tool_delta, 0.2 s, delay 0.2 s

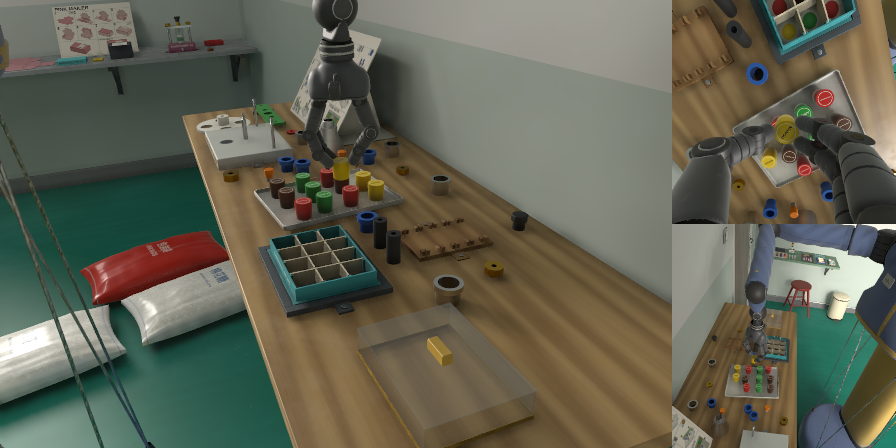R -4 341 966, 0 100 1, -99 0 16, 25, tips 0 -23 177, 15 24 178, -15 24 178. Camera 460, -2 45 89, 100 4 0

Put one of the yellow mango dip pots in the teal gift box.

R593499500500500473485t500505499i500496499m500496499
